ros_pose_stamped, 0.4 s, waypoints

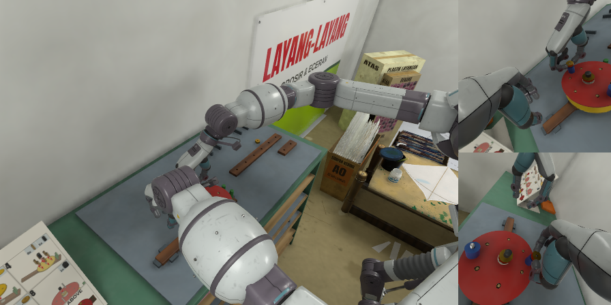R 850 186 951, -1 1 -100, 57 82 0, 8, tips 21 37 133, 29 75 134, 8 56 87. L 833 373 1002, -1 0 -100, -89 45 1, 34, tips 21 -31 153, 34 -85 154, 9 -86 154. Base. Camera 499 808 1677, 27 -73 -63, -92 -39 7
right_pose: {position: {x: 0.8496, y: 0.1858, z: 0.9508}, orientation: {x: -0.296, y: -0.955, z: -0.002, w: 0.005}}
right_gripper: {position: 0.0077}
right_thumb: {thumb_x: 0.0211, thumb_y: 0.0375, thumb_z: 0.1334}
right_index: {index_x: 0.0286, index_y: 0.0752, index_z: 0.1345}
right_middle: {middle_x: 0.0084, middle_y: 0.0559, middle_z: 0.0865}
left_pose: {position: {x: 0.8329, y: 0.3734, z: 1.0018}, orientation: {x: 0.524, y: -0.851, z: -0.005, w: 0.006}}
left_gripper: {position: 0.0339}
left_thumb: {thumb_x: 0.0209, thumb_y: -0.0310, thumb_z: 0.1532}
left_index: {index_x: 0.0339, index_y: -0.0851, index_z: 0.1542}
left_middle: {middle_x: 0.0091, middle_y: -0.0856, middle_z: 0.1544}
base: {forward: 0.0000, left: 0.0000, turn_left: 0.000}

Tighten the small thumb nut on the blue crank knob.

right_pose: {position: {x: 0.8491, y: 0.1863, z: 0.9509}, orientation: {x: -0.296, y: -0.955, z: -0.002, w: 0.004}}
right_gripper: {position: 0.0138}
right_thumb: {thumb_x: 0.0242, thumb_y: 0.0339, thumb_z: 0.1322}
right_index: {index_x: 0.0278, index_y: 0.0812, index_z: 0.1341}
right_middle: {middle_x: 0.0084, middle_y: 0.0559, middle_z: 0.0867}
left_pose: {position: {x: 0.8328, y: 0.3735, z: 1.0018}, orientation: {x: 0.524, y: -0.851, z: -0.005, w: 0.006}}
left_gripper: {position: 0.0338}
left_thumb: {thumb_x: 0.0210, thumb_y: -0.0311, thumb_z: 0.1532}
left_middle: {middle_x: 0.0090, middle_y: -0.0861, middle_z: 0.1543}
base: {forward: 0.0001, left: 0.0000, turn_left: 0.000}
